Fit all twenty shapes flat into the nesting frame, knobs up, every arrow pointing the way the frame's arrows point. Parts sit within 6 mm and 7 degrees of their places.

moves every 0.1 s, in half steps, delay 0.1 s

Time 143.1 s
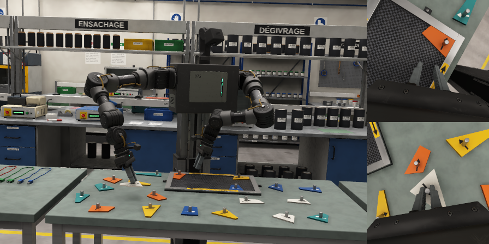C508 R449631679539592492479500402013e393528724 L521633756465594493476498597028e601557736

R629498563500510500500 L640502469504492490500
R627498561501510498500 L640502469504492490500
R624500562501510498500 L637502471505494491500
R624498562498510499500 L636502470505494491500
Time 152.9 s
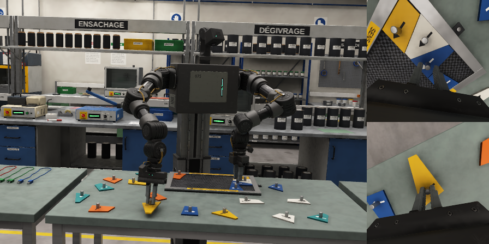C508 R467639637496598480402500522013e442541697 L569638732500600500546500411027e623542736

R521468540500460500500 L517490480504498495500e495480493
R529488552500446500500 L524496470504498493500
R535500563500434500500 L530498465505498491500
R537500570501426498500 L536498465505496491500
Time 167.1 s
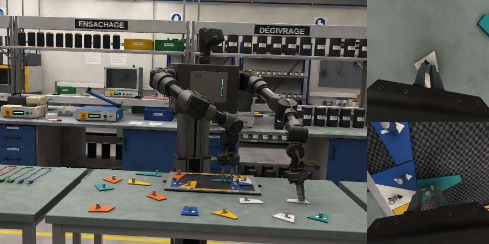C508 R557643743500600500400500505028e513547710 L633645677517598487441500420012e626551741

R500468500 L500468500
R497442497 L499440502500502500500
R485446490 L492432506500508500500
R469470478497500500500 L481446513500518500500
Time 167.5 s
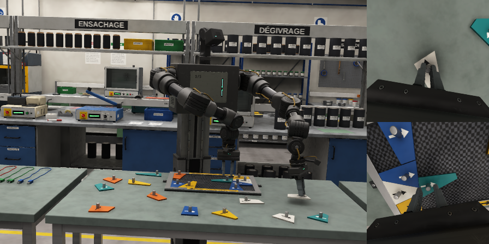C508 R557636742501600500400501505028e513544709 L633637677517598487440500420012e630548741

R445490457494500500500 L464470519500534500500
R424498438493500502500e434480460 L452490527502548501500
R406500425493502502500 L441500533502558501500
R398498419492502501500 L434500538502564501500
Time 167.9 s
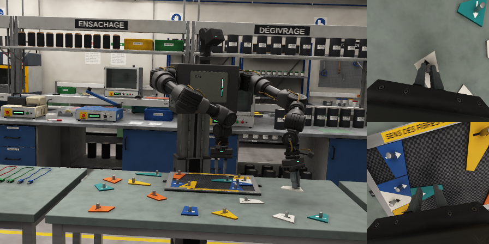C508 R545634733500600496400500505028e504539703 L626632682513598483421500438012e638544745

R391500418492502501500 L432500541500566500500
R393498416492500501500 L433498540500566500500
R393500416490500502500 L430500540502566501500e513490506
R393500416490502502500 L432500538502566501500
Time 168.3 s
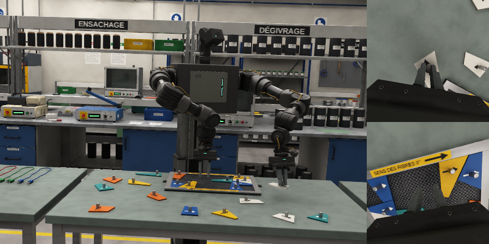C508 R523633716500600490400500506028e482536695 L612632690505598479402501480012e644543749

R393500416492502501500e380476491 L433500540502566501500
R392498413492502501500 L433498540502566501500
R394498415492500501500 L432498541500568500500
R394498417490500502500 L432500541500566500500
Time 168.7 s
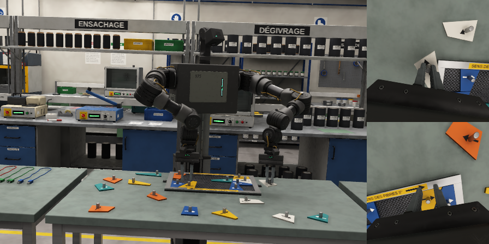C508 R502633699499599484400500507028e457532693 L599632698495598480403500526012e645542749

R393498416489502501500 L432500541502566501500
R394500417490502499500e398484528 L433500540502566501500
R393500416492502501500 L433500540502566501500
R395498416492500501500 L433500540500566500500
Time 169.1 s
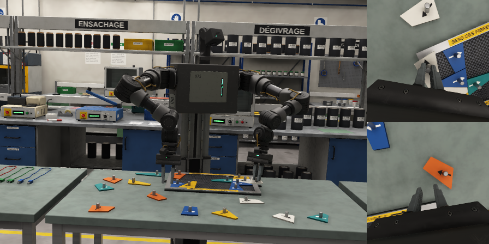C508 R480633682498598478400500508028e434529697 L585632706486598485426500567012e643542747

R395498416490500502500 L435500541500566500500
R394498415489500501500 L433498540500568500500
R394498415490502499500 L433498540502566501500
R393500416490502499500e447508533 L433500540502566501500
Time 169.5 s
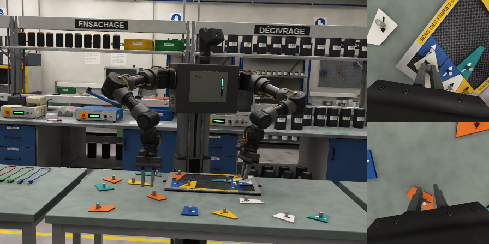C508 R458633665497596472400500508028e418527704 L572632714481598492465500593012e637541744

R394500417490500502500e455508530 L435500541500566500500
R394498417490500502500e472510520 L435498541500566500500
R395496416490502499500e482504514 L435498541500566500500
R394498417490502499500 L436500539502566501500
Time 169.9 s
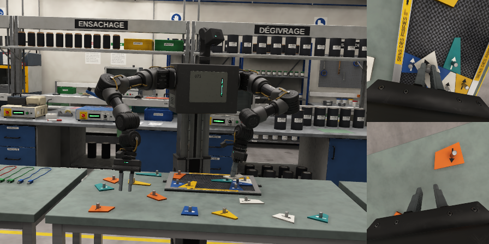C508 R436633648497594466400500509028e409528710 L558632723480598502510500599012e628540738

R406500425492500501500 L441502536502560501500
R421502436492500501500 L448502532500552500500
R446504452493500502500 L465508522500536500500
R465510470 L478518516500524500500
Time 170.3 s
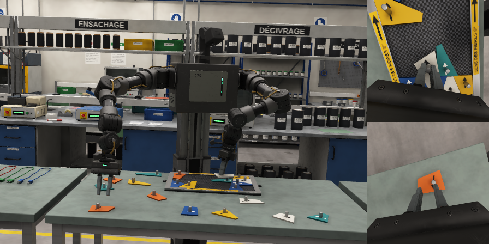C508 R418633634497592461400501509028e409531710 L547632730482598510548500588012e615539734

R483514485 L491528508
R495516496 L497530503500504500500
R502514501 L502524501
R502508501 L500514500
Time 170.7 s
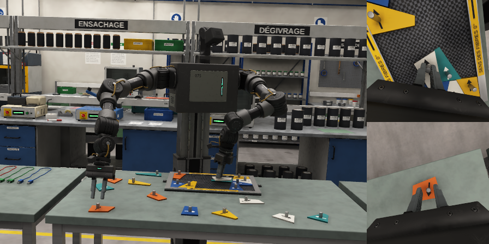C508 R415636632496592460400500509028e412534709 L545638731483598512555500584012e611542733

hold
hold
hold
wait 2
R500512500498500499500 L497504497
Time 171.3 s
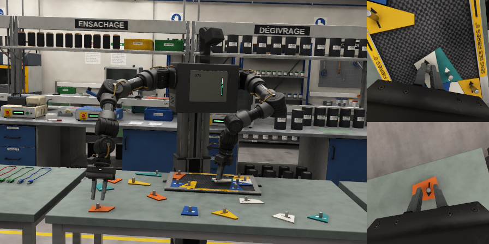C508 R415637632496592460400500509028e412535709 L545639731483598511555500584012e610544733

R501524498 L494510498499502502500
R503530500 L494516498
R503526500 L498516499
R502522501 L503512503
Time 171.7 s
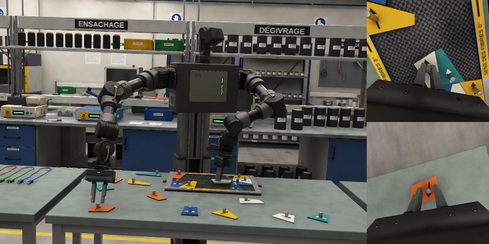C508 R415640631497591459400500509028e414538709 L544641731482598511555500583012e610545734

R500518500 L508508507
L506504505
L503502503
hold
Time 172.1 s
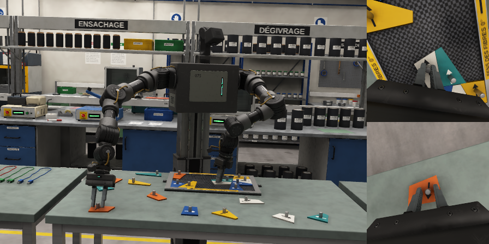C508 R415644631497591459400500509028e416541708 L545643731482598511555501583012e610546734

R500500500500500500472 L500500500500500500516
hold
hold
hold
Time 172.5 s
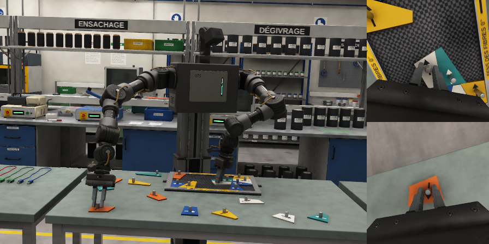C508 R415644631497591459400500509014e416541708 L545643731482598511555501583028e610546734

hold
hold
R499482502 L502486501
R499450502 L502464501
R500428500 L500448500
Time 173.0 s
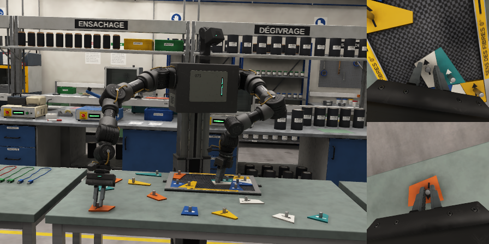C508 R415642631496591459400500509012e415540708 L545641731482598511555501583028e610546734

R500432503 L500452500
R502452501 L502466501
R500478500 L502484501
hold
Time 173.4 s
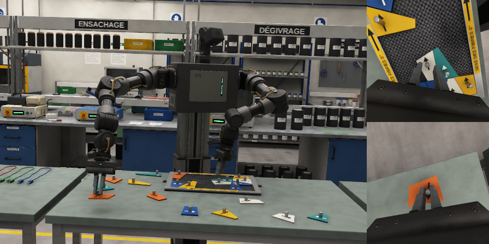C508 R415630632497591459400500509012e409531710 L545633731482598511555501583028e612540733

hold
hold
R502498501
B500500493
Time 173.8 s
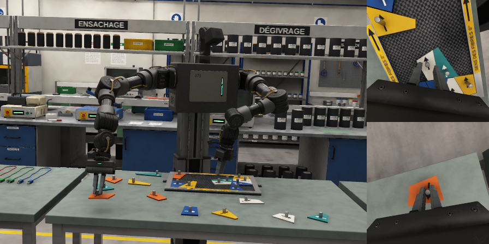C508 R415631631497591459400500509012e409531710 L545632731482598511555501583028e612540733

B500500480
R496500502 L498500499 B500500464
B500500450
R492502504 B500500439
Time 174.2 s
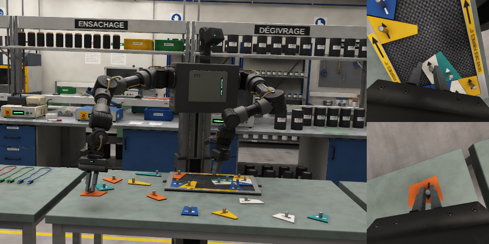C508 R402630639493591460401500516012e404531716 L539633730483598512561501579028e607540728

L496500502 B500500431
R498498503 L499500502 B500500426
B500500424
B500500426
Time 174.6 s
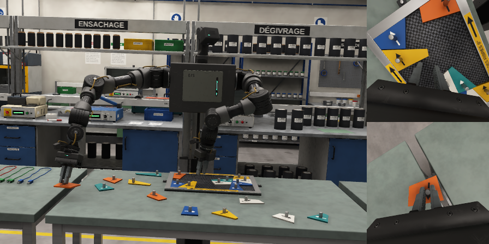C508 R367631668486591462407500536012e385531741 L519633728486598515576501565028e588540713

B500500429
B500500436
B500500446
R504498499 B500500459
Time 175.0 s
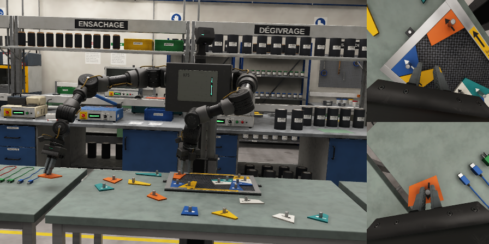C508 R339631702479591465415501553012e372531771 L501633731489598518587500549028e564540702

B500500473
R505498495 L504500499 B500500488
R505498493
L504500499
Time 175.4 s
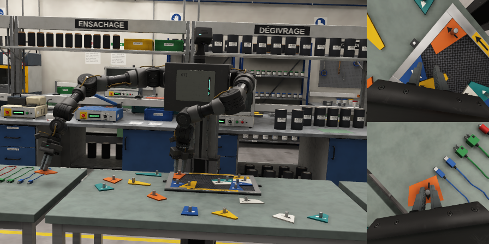C508 R332631714476591467419501559012e368531784 L495633732491598518590501543028e553540699

hold
hold
hold
R518500503500494500500 L512500492498494498500
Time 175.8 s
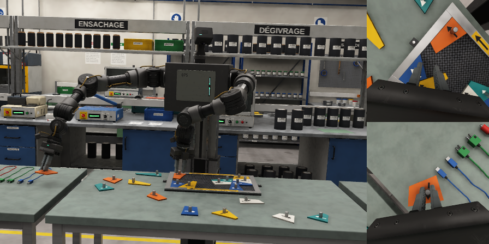C508 R333631713476591467419500559012e368531784 L495633732490598519590501543028e554540699

R541500508500486500500 L528502481498486498500
R575500514500476500500 L552502463497474495500
R602500521500468500500 L570502452495466495500
R624500525500460500500 L584502440493458493500
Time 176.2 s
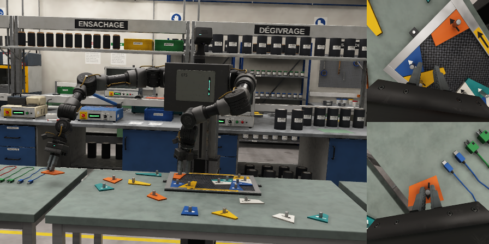C508 R343631715480591464413500549012e367529787 L502633727491598516584499554028e559540698

R634500525500456500500 L591504438493454493500
R640502526500454498500e492490521 L594504432493452495500
R639502528500454498500e496492509 L594502432493452495500
R637500528500454498500 L594502432492452497500
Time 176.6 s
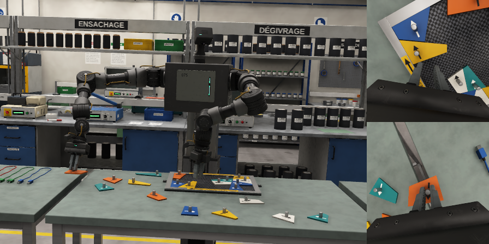C508 R369631720491591460402500521012e364527794 L520634714491599508563499578028e577538695

R639500528500454498500 L596500432492452497500
R641500528500454500500 L596500434492452497500
R641500528500454500500e508516481 L594500432492450499500
R640500526500454500500e514522470 L594502432492452501500
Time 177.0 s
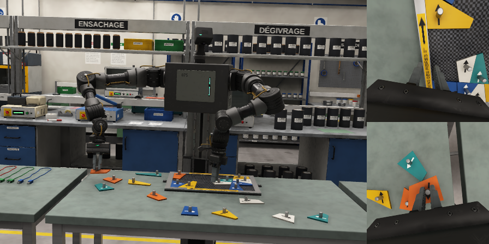C508 R398631725504591459401500489012e364528793 L539634700492600500533503594028e597537696

R639500528500454498500 L594500434494452501500
R639500528500454498500 L594500432494452501500
R639498528500454500500 L594498432491450502500
R639500528500454500500 L596500432491452502500
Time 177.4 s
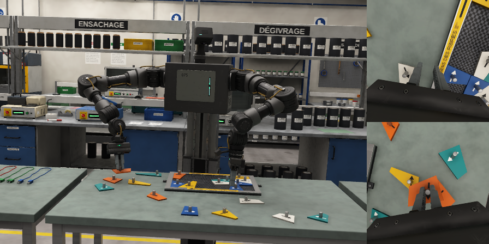C508 R426631730517591463409500458012e368532786 L558634686492599493499507600028e614535700

R637500527500456500500e550520418 L594500434491452504500e562488528
R639500530500454498500e560516409 L594500432491452504500
R639498528502454498500e572520406 L594498432491452506500
R639498528502454500500e583526405 L594498432493452507500
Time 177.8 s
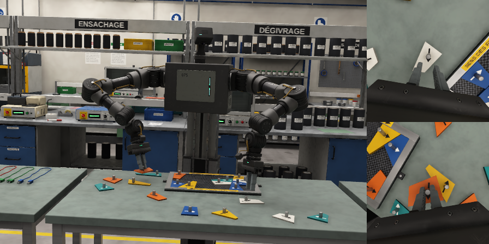C508 R454631736528591470427500432012e377536769 L577634672493599484466512593028e627533706

R639498528500454500500e597524406 L596498432492452509500
R637500529500454500500e607518408 L594500432490452508500
R637498529500456500500e618518414 L594498432490452510500
R635500529500456500500e624514421 L592500434492454511500
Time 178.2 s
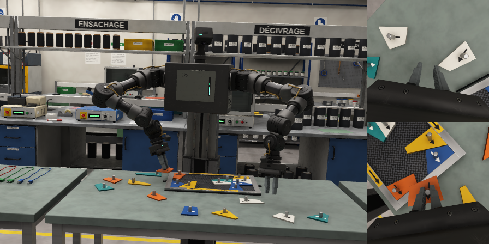C508 R482631741536591481452500412012e396541750 L596634658494597477436514576028e636533712

R637498529500454498500 L596498434490452512500
R637498527500454498500 L594498434490452512500
R635498527500456500500 L594498434492454513500
R633500529500456500500 L592498432491456515500
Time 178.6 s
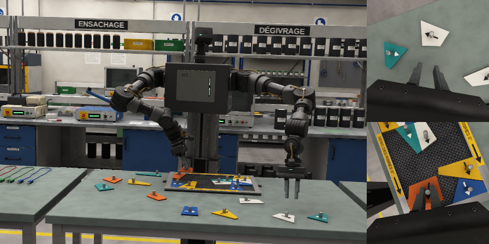C508 R510631747540591493482500402012e422544736 L615633645494595469414511549028e639535715

R631498528500456500500e639498475 L591500436491456515500
R619498526500460500500e629496485 L582498440489458514500
R602500521500466500500e609496494 L568498450492464513500
R572510515500476498500 L552504463494474509500
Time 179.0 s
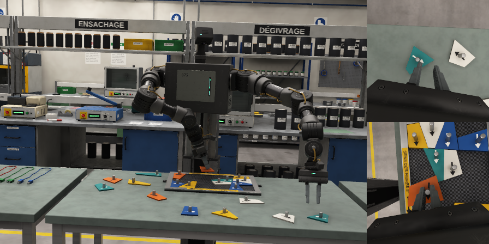C508 R535631752540592505512500401012e450544730 L632633632494592462402503522028e636538714

R547518511498484498500 L531510475495484505500
R520526504 L513514486
R506528501 L503514496
R500524502500500500500 L500512500
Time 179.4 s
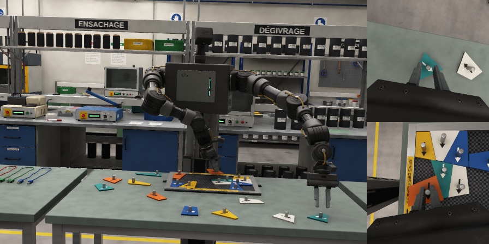C508 R544635753540591508521500402012e461547731 L638636627495591459401499512028e630543711

R498514500e495520507 L500508500
R500506500 L500504500
hold
hold
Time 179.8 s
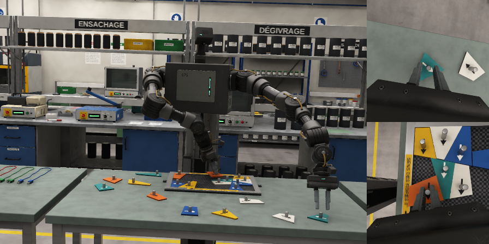C508 R544638753540591509522500402012e461550732 L638637627495591459401500512028e629545710

hold
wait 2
R488506500 L498508500
R480514498 L498516500
R482518499 L496522501
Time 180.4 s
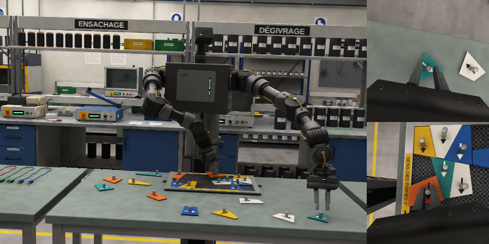C508 R543639753540591508521500402012e460551732 L638638627495591459401500512028e628545710

R494516499 L496522499
R504512501 L498518500
R510506502 L500516500
R510502502 L502512500
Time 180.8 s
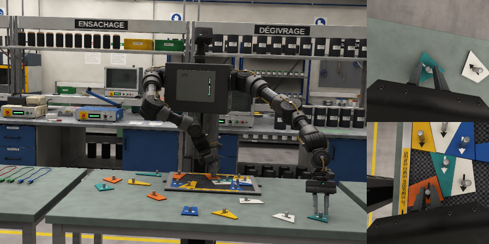C508 R542642753540591509521500402012e459553733 L638642627495591459401500512028e624549709

R506502501 L498512500
L498506500
hold
hold
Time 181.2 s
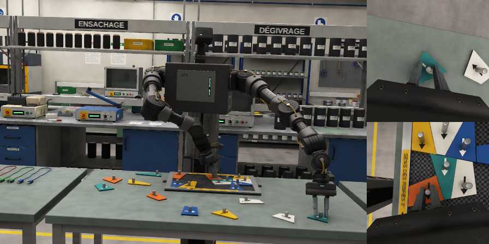C508 R543642753540591509521500402012e460553733 L638644627495591459401500512028e621552709

hold
R500500500500500500516 L500500500502500500471
hold
L498498500
hold
